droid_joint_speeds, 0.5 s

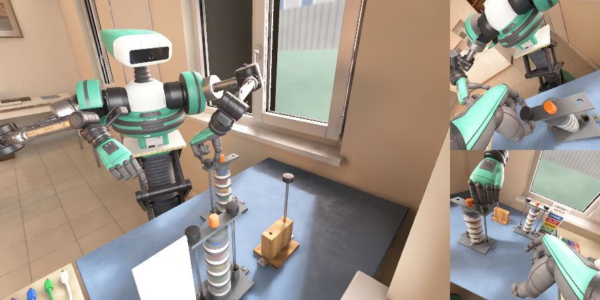R joints 69 65 -58 134 70 -63 54, 416 -87 233, -10 31 -94, 94 34 1, 49, tips 15 3 124, 15 90 125, 6 44 75, -10 40 66, -22 39 59. L joints -63 143 68 81 143 -93 -105, 458 133 250, 0 0 -100, 82 57 0, 18, tips 17 -25 124, 14 -71 126, 6 -45 63, -10 -42 56, -22 -42 51. Torso joints 243. Base. Camera 1095 -56 583, -85 33 -41, 38 92 -5

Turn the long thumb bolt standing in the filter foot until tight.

[0.00, 0.01, 0.00, 0.00, 0.00, 0.01, 0.00, 0.49, 0.000, 0.000, 0.000, 0.000, 0.000, 0.000, 0.000, 0.000, 0.000, 0.000, 0.000, 0.000, 0.000, 0.000, 0.000, 0.41, -0.59, -0.33, 0.78, -0.22, 1.20, 1.66, 0.74, -0.002, 0.008, 0.000, 0.000, -0.009, -0.002, 0.000, 0.003, 0.018, 0.000, 0.003, 0.015, -0.001, 0.005, 0.009, 0.000, 0.000, 0.000, 0.000]
